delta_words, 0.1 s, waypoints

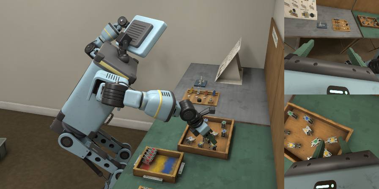R 303 720 1205, 59 78 20, 32 0 -95, 46. L 3 489 2208, 71 56 -43, -53 1 -85, 110. Base. Camera 791, 0 38 92, 100 1 0

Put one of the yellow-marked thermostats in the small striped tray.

R right 2 down 8 tipaway 0 L right 0 B500501500
